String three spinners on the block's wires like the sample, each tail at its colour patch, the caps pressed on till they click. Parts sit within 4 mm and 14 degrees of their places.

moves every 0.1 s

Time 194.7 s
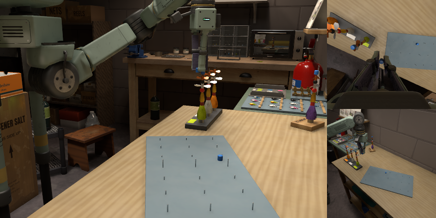C514 R528526475500600499513499401011e479501540

R518494551501508499500e478495517
R518495551501508499500e482499515
R518496553501508500500e486504513
R518498551500507500500e485497510
R515502544501506500500e486495508
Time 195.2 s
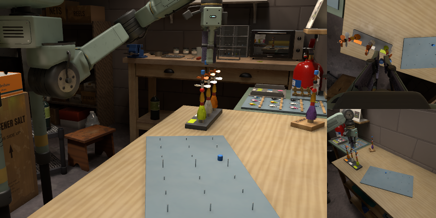C514 R537524502499600499499499400011e470501548

R513503537501505499500
R509506524
R505508513
R502506505
hold
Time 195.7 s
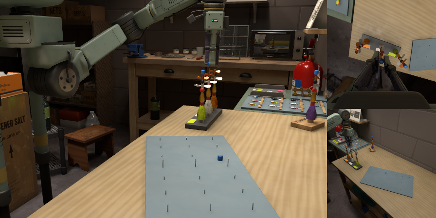C514 R540527511500600500496500400011e467502550

hold
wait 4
R500504500
R500507500
R500509500
R500508500
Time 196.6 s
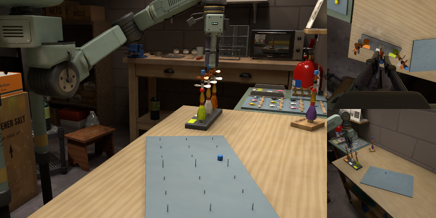C514 R540529511500600500496500400011e467504551

R500508500
R500508500
hold
hold
R500503500
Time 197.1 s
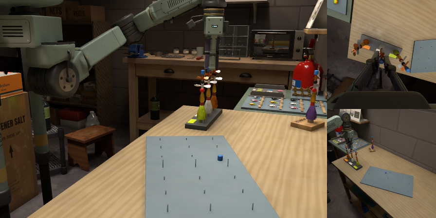C514 R540531511501600500496500400011e467504552

R500500500
R500499500
R500498500
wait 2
R500498500500500500511
hold
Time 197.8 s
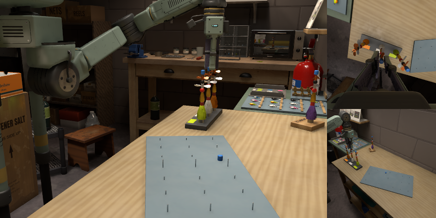C514 R540530511500600500496500400016e467504552

hold
hold
R500496499500499500500
R500489498500498500500
R503487489500494500500
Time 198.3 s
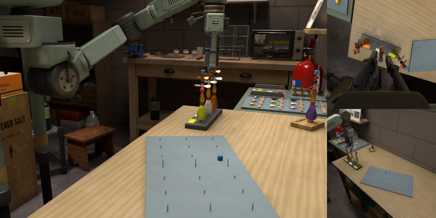C514 R540527510500600500498500400022e467503551

R508493475500487500500
R511501460500483500500
R511506450500482500500
R507509447500482500500
R502511446500482500500e517491477
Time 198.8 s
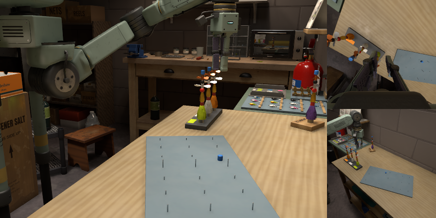C514 R544529488500600500528500404022e477499541

R498513446500482500500
R495514447500482500500
R493516447499482500500
R491517448499482499500e520507481
R490518449499482499500e521510480
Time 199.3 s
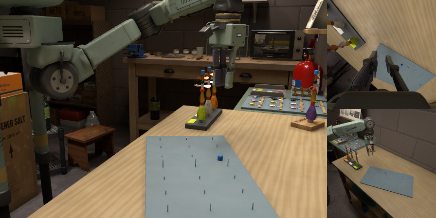C514 R541537460500600500557500418022e485497529

R489519449499482500500
R489521450500482500500e519507475
R489523451500482500500e522513473
R491527452499482500500e520513473
R493531454499482500500
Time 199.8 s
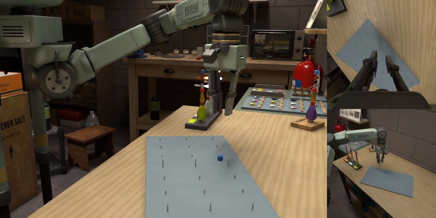C514 R536549434500600500580500441022e496502516

R494532462499482500500
R496532472500482500500
R499527483500485499500
R500520492499491499500
R500512498
